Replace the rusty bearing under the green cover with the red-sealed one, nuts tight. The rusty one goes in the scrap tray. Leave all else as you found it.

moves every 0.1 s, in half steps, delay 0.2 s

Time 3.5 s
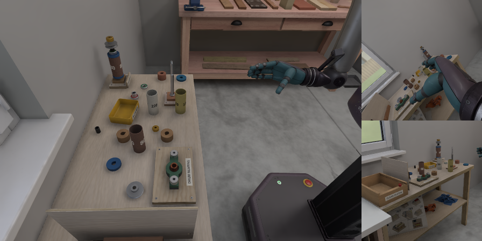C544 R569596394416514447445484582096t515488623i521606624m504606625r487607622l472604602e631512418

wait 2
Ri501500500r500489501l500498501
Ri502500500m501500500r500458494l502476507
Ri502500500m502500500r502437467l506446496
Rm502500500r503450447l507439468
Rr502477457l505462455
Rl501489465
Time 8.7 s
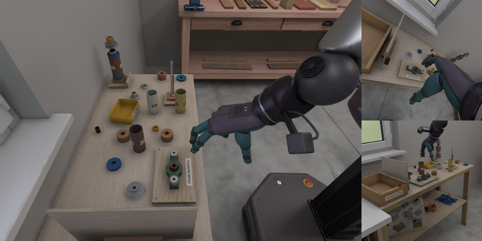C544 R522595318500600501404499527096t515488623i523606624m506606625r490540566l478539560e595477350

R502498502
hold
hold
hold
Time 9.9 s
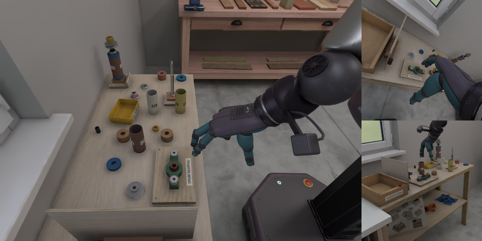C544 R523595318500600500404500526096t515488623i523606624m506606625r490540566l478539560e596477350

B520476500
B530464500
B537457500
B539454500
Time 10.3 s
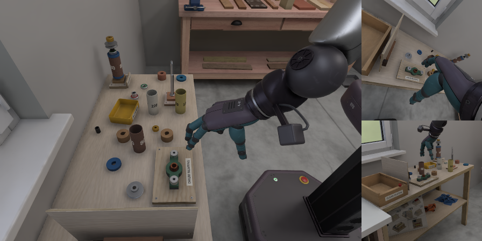C544 R516595326500600500404500527096t515488623i523606624m506606625r490540566l478539560e589477359

B538456500
B534460500
B527469500
B517479500
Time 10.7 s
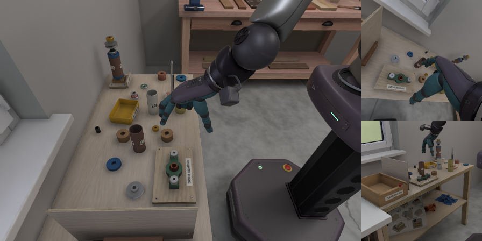C544 R500595345500600500404500526096t515488623i523606624m506606625r490540566l478539560e573477378

hold
hold
hold
hold
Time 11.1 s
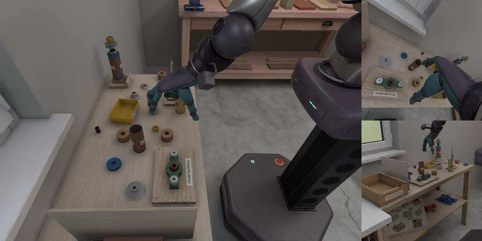C544 R496595351500600500404500526096t515488623i523606624m506606625r490540566l478539560e569477383

hold
hold
hold
hold
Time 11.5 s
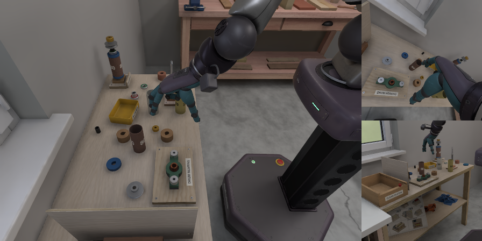C544 R496595350500600500404500526096t515488623i523606624m506606625r490540566l478539560e569477383

R502510502
R502522502
R502538502
R500546502
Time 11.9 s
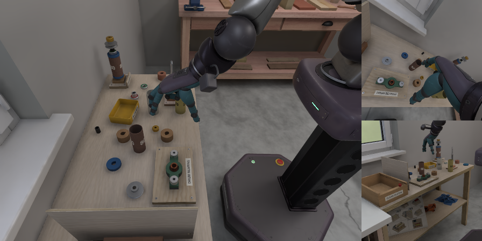C544 R496596350500600500404500526096t515488623i523606624m506606625r490540566l478539560e568478383

R502546502
R502536502
R502522502
hold
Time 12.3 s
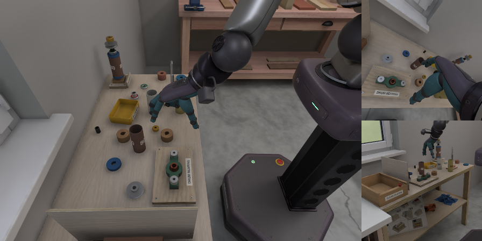C544 R496603350500600500404500526096t515488623i523606624m506606625r490540566l478539560e563481382

R502504502
hold
R502500502
hold
